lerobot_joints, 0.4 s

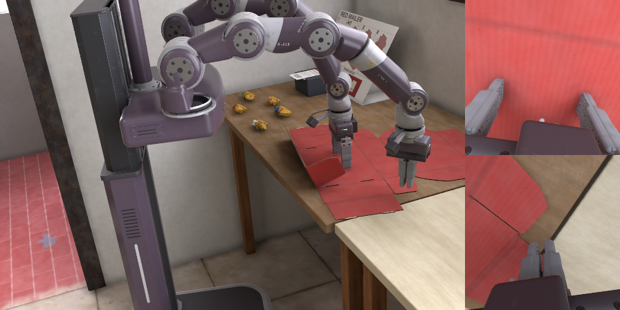R joints 5 73 10 53 1 45 -60, 580 -235 51, -2 1 -100, 81 -59 -2, 7. L joints -22 64 20 73 0 24 22, 478 19 15, 1 0 -100, 0 -100 0, 94. Torso joints 774. Base. Camera 122 -1425 754, 2 90 -43, 99 -8 -11
{"right_j1.pos": 5.2, "right_j2.pos": 72.7, "right_j3.pos": 10.3, "right_j4.pos": 53.5, "right_j5.pos": 0.6, "right_j6.pos": 44.6, "right_j7.pos": -59.6, "right_grip.pos": 8, "left_j1.pos": -22.2, "left_j2.pos": 63.7, "left_j3.pos": 19.5, "left_j4.pos": 72.5, "left_j5.pos": -0.4, "left_j6.pos": 23.7, "left_j7.pos": 22.5, "left_grip.pos": 100, "t1.pos": 773.7, "forward.pos": 0.0, "left.pos": 0.0, "turn_left.pos": 0.0}

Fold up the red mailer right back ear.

{"right_j1.pos": 5.6, "right_j2.pos": 81.8, "right_j3.pos": 8.2, "right_j4.pos": 45.8, "right_j5.pos": 0.3, "right_j6.pos": 44.8, "right_j7.pos": -55.8, "right_grip.pos": 9, "left_j1.pos": -22.2, "left_j2.pos": 64.3, "left_j3.pos": 19.7, "left_j4.pos": 72.3, "left_j5.pos": -0.6, "left_j6.pos": 23.2, "left_j7.pos": 22.5, "left_grip.pos": 100, "t1.pos": 773.3, "forward.pos": 0.0, "left.pos": 0.0, "turn_left.pos": 0.0}
